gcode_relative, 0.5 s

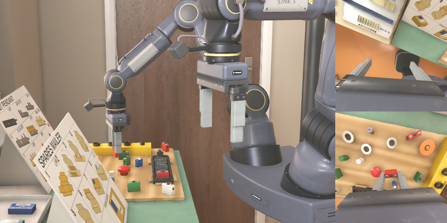R 454 -360 86, 0 0 -100, -5 -100 0, 35. L 449 369 318, 0 0 -100, 0 -100 0, 110. Base. Camera 841 1131 523, -35 -92 -20, -93 36 0

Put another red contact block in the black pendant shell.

T1 G91 G1 X-67.8 Y92.6 Z4.4 A0.1 B-0.6 C47.7 S0.0
T2 G91 G1 X-0.1 Y0.3 Z-0.1
